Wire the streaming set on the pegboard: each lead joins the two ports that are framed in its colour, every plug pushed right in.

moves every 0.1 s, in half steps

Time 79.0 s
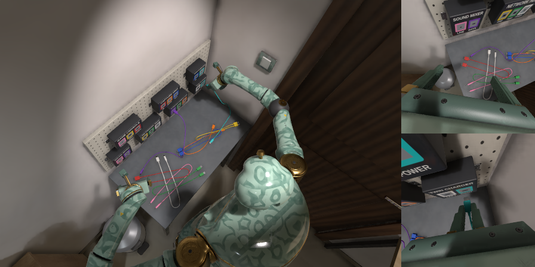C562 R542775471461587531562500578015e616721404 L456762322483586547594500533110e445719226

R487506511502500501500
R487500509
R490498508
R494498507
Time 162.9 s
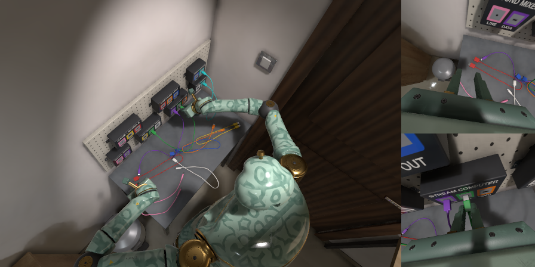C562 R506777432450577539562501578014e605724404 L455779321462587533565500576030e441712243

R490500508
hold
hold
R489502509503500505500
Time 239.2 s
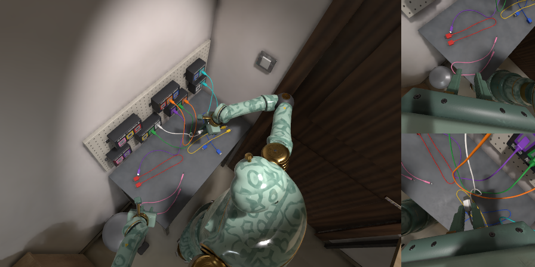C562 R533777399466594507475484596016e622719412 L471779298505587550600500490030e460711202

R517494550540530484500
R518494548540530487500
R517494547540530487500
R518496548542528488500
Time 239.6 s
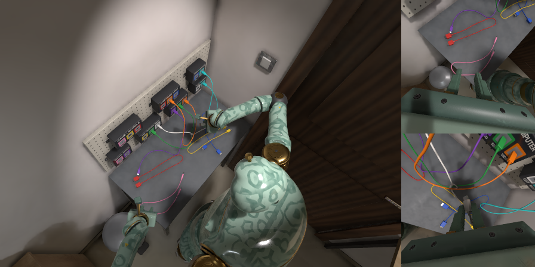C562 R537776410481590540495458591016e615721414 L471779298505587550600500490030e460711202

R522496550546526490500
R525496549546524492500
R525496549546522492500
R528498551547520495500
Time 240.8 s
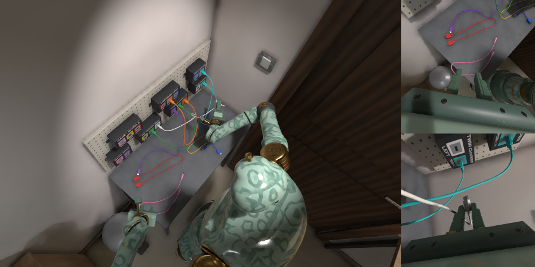C562 R557775446515498599499400499016e608739410 L471779298505587550600500490030e460711202

R500498500531500474500
R496498502541500466500
R491498507553500457500
R490498506559500451500
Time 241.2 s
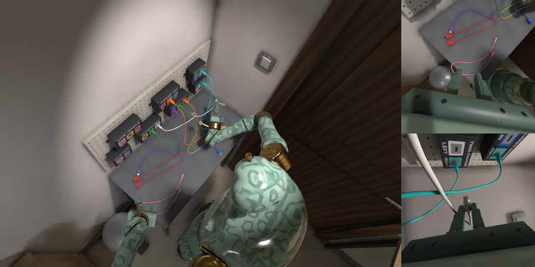C562 R556775447510464593474409467016e607750404 L471779298505587550600500490030e460711202

R488498505557500454500
R472498516535500472500e465522489
R453500528512500488500e455510494
R449500532501500498500e450504499
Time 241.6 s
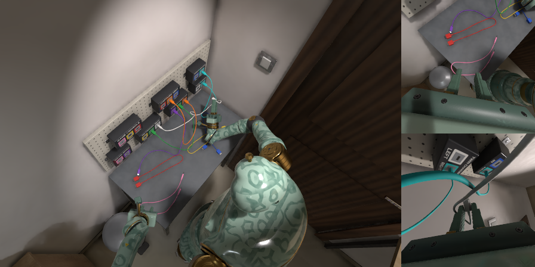C562 R550775450499438578456430444016e599756401 L471779298505587550600500490030e460711202

R452500530e454500496
R463498524
R473498519
R485500510
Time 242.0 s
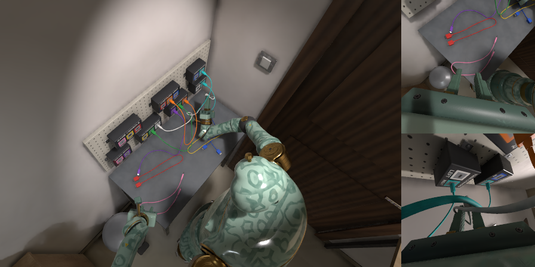C562 R541775456499438578456430444016e589756400 L471779298505587550600500490030e460711202

hold
R502498501
hold
hold
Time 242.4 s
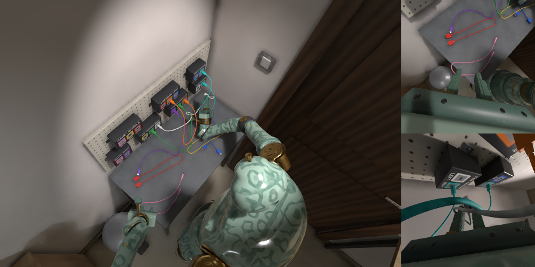C562 R540775456499438579456429445016e589756400 L471779298505587550600500490030e460711202

hold
hold
R501500498
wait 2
R476498525
R454496547
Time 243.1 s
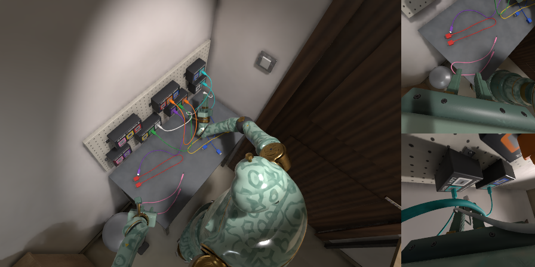C562 R537775460499438578456430444016e586756400 L471779298505587550600500490030e460711202

R459494539
R477496519
R490498508
R494500506
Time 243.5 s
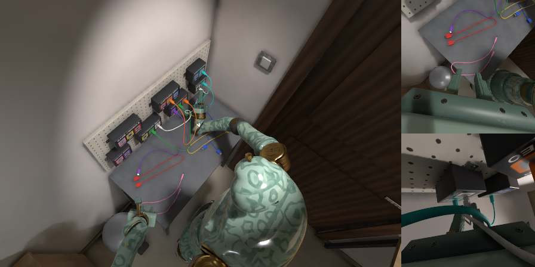C562 R532774464499438579456430444016e577756397 L471779298505587550600500490030e460711202

R493500505
R493500505
R493498505
R490498506
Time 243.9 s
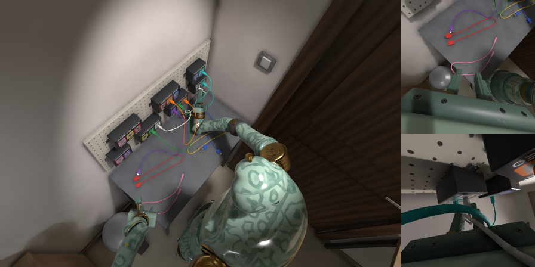C562 R532774465500438579455429445016e575756396 L471779298505587550600500490030e460711202

R487498506
R486498508
hold
hold
hold
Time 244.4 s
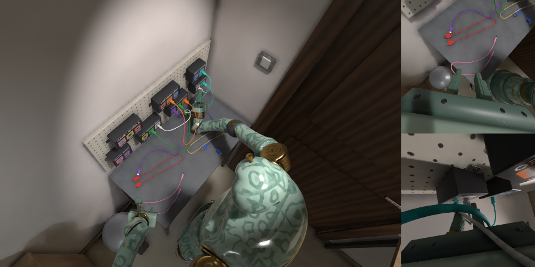C562 R531774466501438579455430445016e573757395 L471779298505587550600500490030e460711202

R486496508498494496500
R485496510496490495500
R488496509494490494500
R489496507496492495500
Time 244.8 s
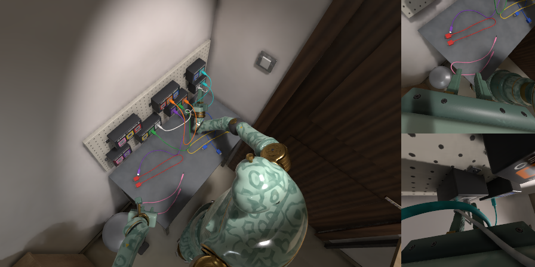C562 R531774466496440580455429445016e576755398 L471779298505587550600500490030e460711202

hold
R488498505500498500500
hold
hold
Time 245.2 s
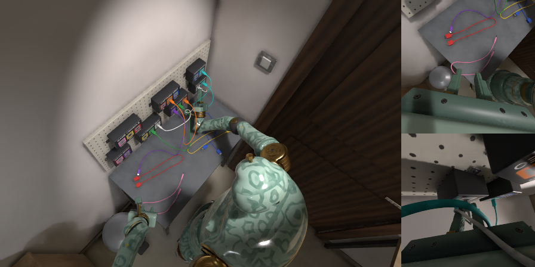C562 R531774466496440580455429445016e576755398 L471779298505587550600500490030e460711202

R486498508502498501500
R485498510503500502500
R484496512
R483496513
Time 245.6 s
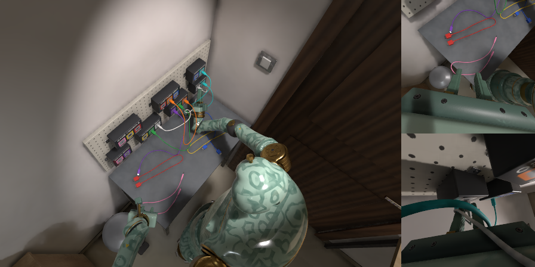C562 R531774466499439579455430445016e573757395 L471779298505587550600500490030e460711202

R484494516495494497500
R484494516494490494500
R485494514498494496500
R485496514500498500500
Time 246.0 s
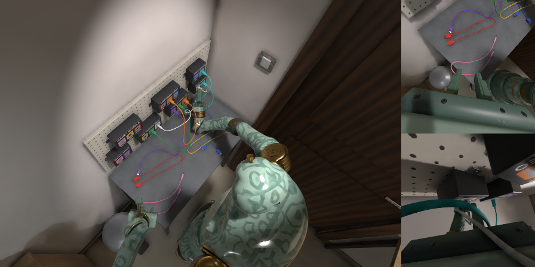C562 R531774467497440580455429445016e575756397 L471779298505586550600500490030e460711202

R483496513502498501500
hold
hold
hold
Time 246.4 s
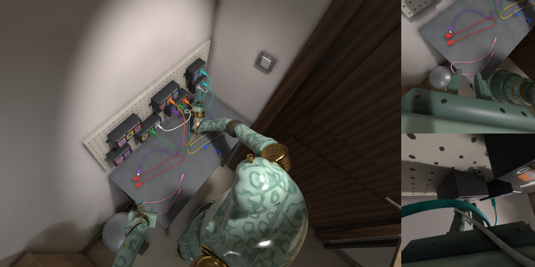C562 R530774467498439579455430445016e573757395 L471779298505586550600500490030e460711202

R492496507
R497496501497496498511
R498498499
hold
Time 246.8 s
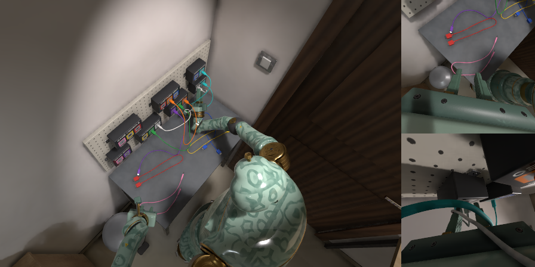C562 R529774467497440580456429445027e575755397 L470779298505587550600500490030e460711202

R501498498501498498500
R502502497
R502514480
R508524463
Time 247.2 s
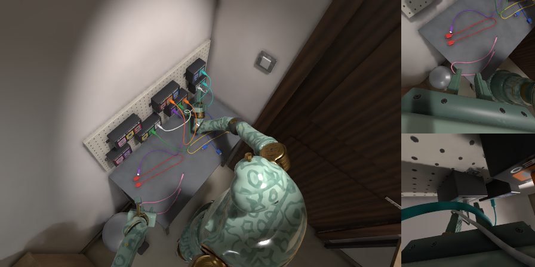C562 R530775465496440580456429445027e576756397 L471779298505587550600500490030e460711202

R526514460
R545498466e559492523
R559488467
R565486464
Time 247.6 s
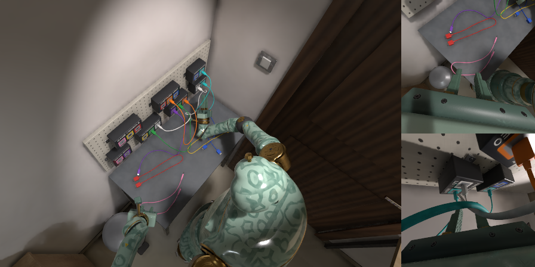C562 R539776456496440580456429445027e588756400 L471779298505587550600500490030e460711202

R569484461
R573484459
R574482460e589500494
R568482463e581502487
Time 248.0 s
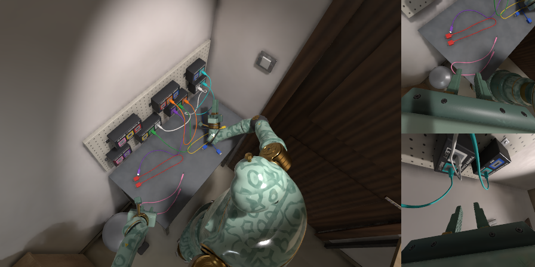C562 R554773448496441580456429445027e607755401 L471779298505587550600500490030e460711202

R541488478
R514496492
R501500498
hold
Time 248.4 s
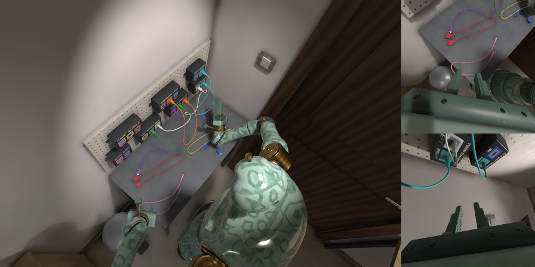C562 R559772445496440580456429445027e613755400 L471779298505587550600500490030e460711202

R501498498496500502500
R497496498477500519500e511502497
R490494494456500535500e519506491
R487492490448500541500
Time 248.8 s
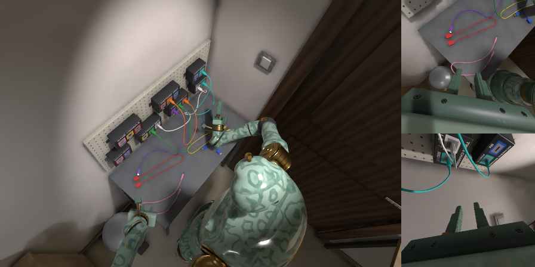C562 R558771444504454589466416458027e615755399 L471779298505587550600500490030e460711202

R489490491448502541500
R488492493448502541500
R488492493448500541500
R488492493447500543500e511494502
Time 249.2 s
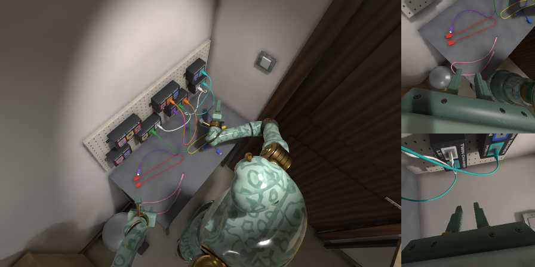C562 R555769443513496599496400497027e618756398 L471779298505587550600500490030e460711202

R491490492445500542500e510492503
R491490492446500540500e511494502
R491492492447502543500e511494502
R492494493447502543500e514488504
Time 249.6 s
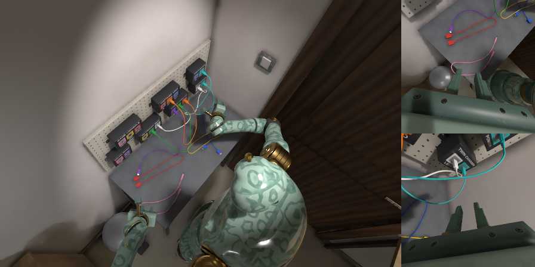C562 R553767441507540591528411536027e620754399 L471779298505587550600500490030e460711202

R493494491445500542500e523470511
R494492490445500542500e530458515
R496492491445502542500
R495494493445502542500
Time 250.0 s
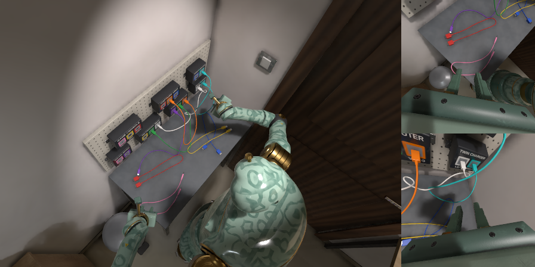C562 R552766439489573568552446566027e627747401 L471779298505587550600500490030e460711202

R493494491445500542500
R493492491447500543500e529504482
R493486489452500539500e517520480
R481470466470494524500
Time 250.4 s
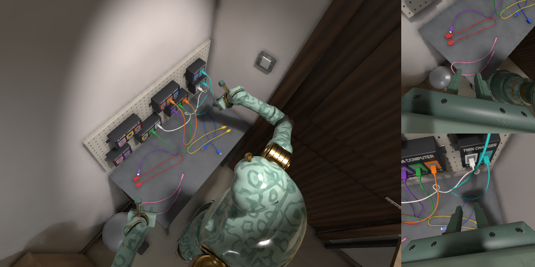C562 R550764437464586535562494578027e633746398 L471779298505587550600500490030e460711202

R465454438489484507500
R456448416500464500500
R456450405500444500505e482470522
R461454405500434500500e474482520
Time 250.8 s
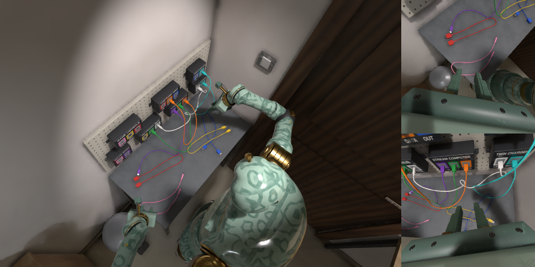C562 R541754420454587520540500592029e631738403 L471779298505587550600500490030e460711202

R465460410502432501500e466486519
R467466414502432501500e461492519
R471468416500430500500e454496519
R474470418500430500500e445500519
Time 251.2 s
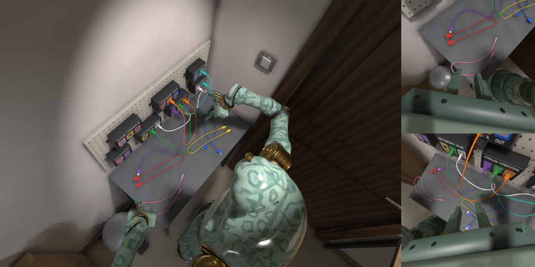C562 R534746401450587495490500600032e623736408 L471779298505587550600500490030e460711202

R476474421502432501500e439502517
R481478422502432501500e436506514
R485482422500432500500e433502512
R492490423500434500500e436504507
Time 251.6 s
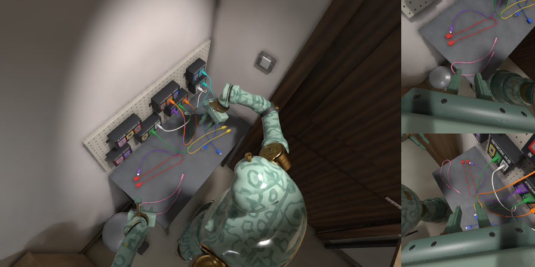C562 R530741384459587471442500582032e609736411 L471779298505587550600500490030e460711202

R502500429500434500500e445508503
R521520452500434500500e473516496
R537542480500434500500
R545550506500434500500e525506496
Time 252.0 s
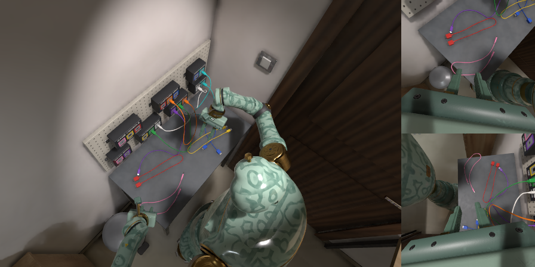C562 R533746373478587455410500544032e603740410 L471779298505587550600500490030e460711202

R547550523500434500500e533482503
R545548533500434500500e530470508
R544548535500434500500e520468509
R542546539502434501500e511468509
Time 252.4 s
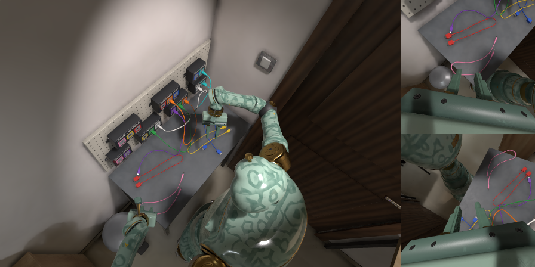C562 R543757380503586450400500494032e609735411 L471779298505587550600500490030e460711202

R543544541502434501500e505470507
R544546544502434501500e500472507
R543546546502434501500e498476508
R540546547502434501500e499480506
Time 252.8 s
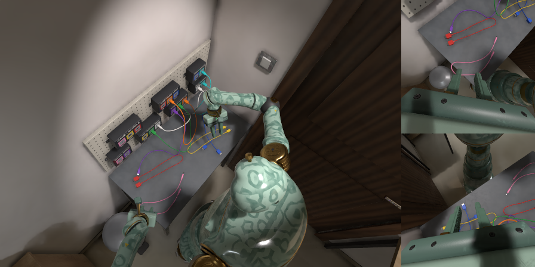C562 R553767389527586457416500446032e610729413 L471779298505587550600500490030e460711202

R539548548502436501500e498486503
R540550551502434501500e499490502
R539550553502434501500e502496501
R539552555503434499500e505502499
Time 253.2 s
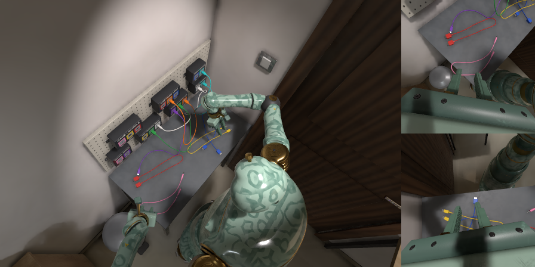C562 R561777399542587473446499416032e610727413 L471779298505587550600500490030e460711202

R536552553503438499500e511504497
R523532532500462500500
hold
R500500500502498501500
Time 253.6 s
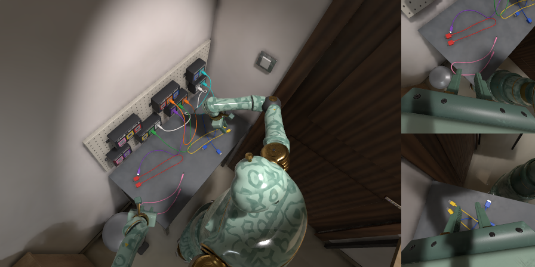C562 R567785408549586489480500402032e611727413 L471779298505587550600500490030e460711202

hold
R500498500
R504502505500496500500
R517528526500472500500e511506497
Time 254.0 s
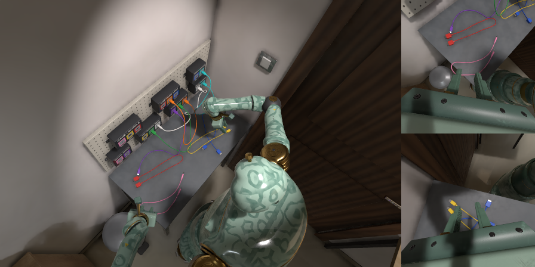C562 R567786408549586491481500402032e611728413 L471779298505587550600500490030e460711202

R530556548500448500500e521522492
R535570555500440500500e530536485
R534574552499442502500
R525572540501456503500
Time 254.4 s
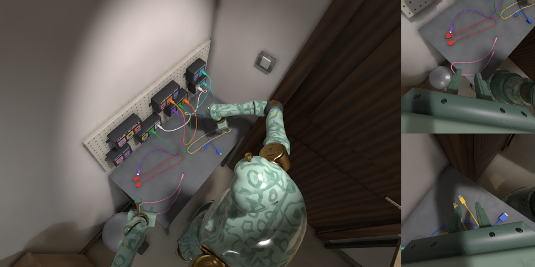C562 R573798418550586508517500401032e617734410 L471779298505587550600500490030e460711202

R517564526502472501500
R507538511502486501500
hold
hold
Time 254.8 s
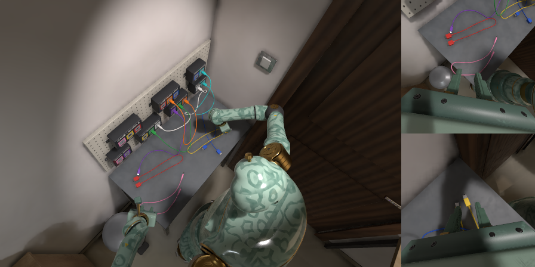C562 R576809423547587517535500406032e619738408 L471779298505587550600500490030e460711202

hold
R510526506500500500496
R521552512
R521548512
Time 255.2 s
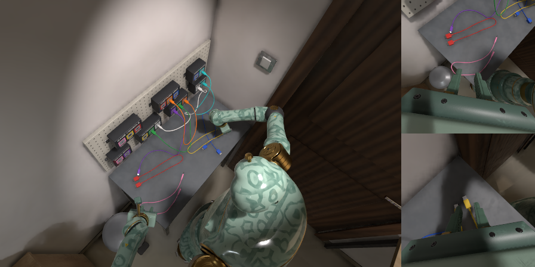C562 R578814424547586517535500406028e619740407 L471779298505587550600500490030e460711202

R514534508
R505528503
R503526499
R501524498
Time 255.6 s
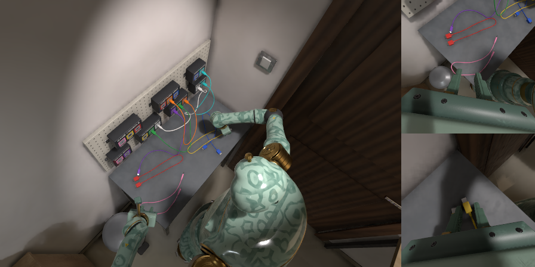C562 R580821425547586517535500406028e619743406 L471779298505587550600500490030e460711202

R500518500
R500512500
R500508500
hold
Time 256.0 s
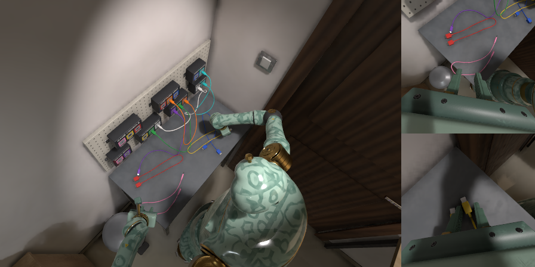C562 R580823425547586518535500406027e618744405 L471779298505587550600500490030e460711202

R500510500499500502473
hold
hold
hold
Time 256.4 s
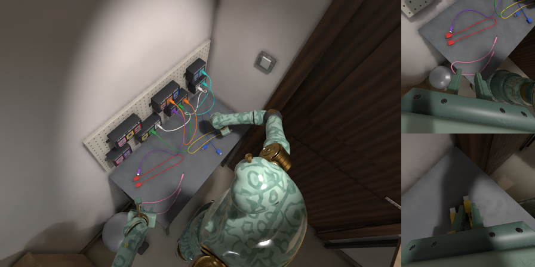C562 R580823425547587518535500406014e618744405 L471779298505587550600500490030e460711202

hold
hold
R489464487500508500500
R476422470500518500500
R470400445500538500500
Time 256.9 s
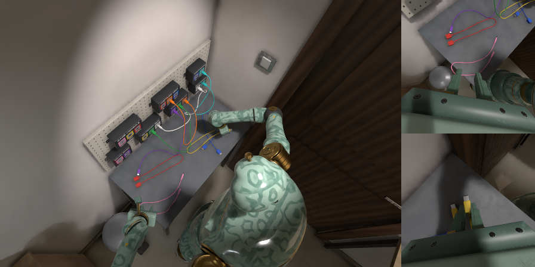C562 R577813421548587513525501403014e618741407 L471779299505587550600500490030e460711202

R469398419498556499500
R470410408497564498500
R468418407497568498500
R468426412498570499500
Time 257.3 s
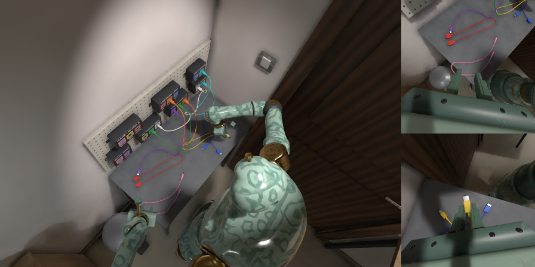C562 R569794401548587489478500403014e614733411 L471779298505587550600500490030e460711202

R471428416499570497500
R470428420498570499500
R467428430498570499500
R466424439498570499500
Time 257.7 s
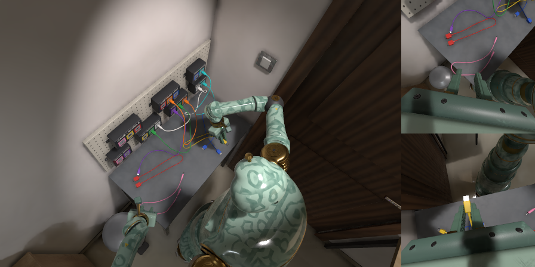C562 R562779385536587467431501427014e613726413 L471779298505587550600500490030e460711202

R467424446497568501500
R467420453497570501500
R467418462498568499500
R466416471498568499500
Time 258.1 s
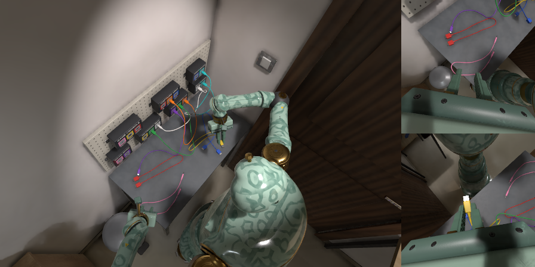C562 R556764377517587454406500465014e617719413 L471779298505587550600500490030e460711202

R466416478497568501500
R469414486497568501500
R471414494498568499500
R469414501498568499500
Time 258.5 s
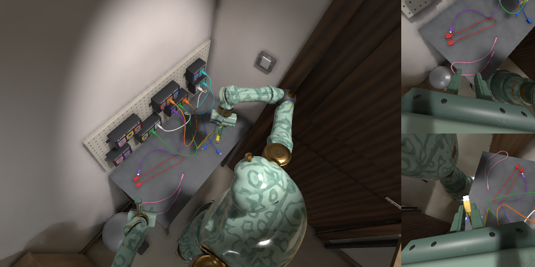C562 R547743374489587452403500523014e622712412 L471779298505587550600500490030e460711202

R471414506499566502500
R471412513499566502500
R473410519498566499500
R475408523497568501500
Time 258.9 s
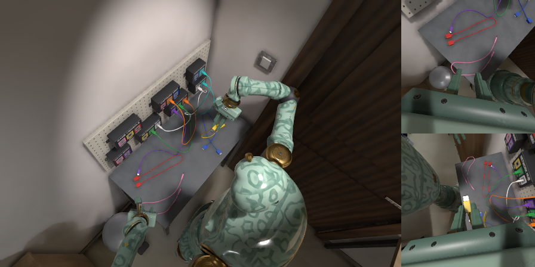C562 R541723378466587463426500568014e623707412 L471779298505587550600500490030e460711202

R475406527498568503500
R475400531495568509500
R474394536493568512500
R475388543493568519500
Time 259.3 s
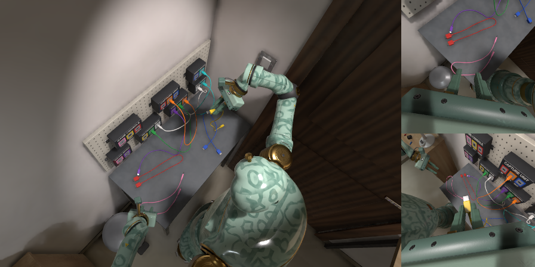C562 R535701385446582483470500595014e620700412 L471779298505587550600500490030e460711202

R475382550495566525500
R478376554496556530500
R479372555499544534500
R482372554500526535500
